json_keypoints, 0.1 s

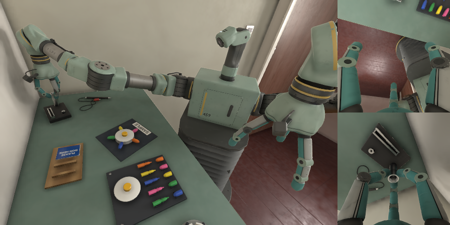R 319 -725 929, -1 -1 -100, -26 -96 1, 17, tips 0 -18 146, 13 9 146, -13 8 146. L 438 112 1056, 0 0 -100, 0 -100 0, 142, tips 0 82 147, 71 -41 147, -71 -41 147. Base. Camera 770 -53 1324, -80 -22 -57, -32 94 10
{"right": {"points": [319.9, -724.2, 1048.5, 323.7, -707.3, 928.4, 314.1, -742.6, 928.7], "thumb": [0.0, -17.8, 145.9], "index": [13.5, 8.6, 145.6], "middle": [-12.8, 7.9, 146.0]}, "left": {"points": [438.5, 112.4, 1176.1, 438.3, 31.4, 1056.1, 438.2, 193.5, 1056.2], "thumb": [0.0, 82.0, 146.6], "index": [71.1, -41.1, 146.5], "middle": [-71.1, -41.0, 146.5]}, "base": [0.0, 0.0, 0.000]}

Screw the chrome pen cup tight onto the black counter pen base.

{"right": {"points": [319.7, -724.8, 1048.6, 322.8, -714.3, 928.6, 315.4, -734.9, 928.7], "thumb": [0.0, -8.7, 141.8], "index": [3.3, 1.6, 139.7], "middle": [0.2, -0.9, 138.1]}, "left": {"points": [438.7, 112.6, 1176.0, 438.5, 31.5, 1056.0, 438.3, 193.6, 1056.0]}, "base": [0.0, 0.1, 0.001]}
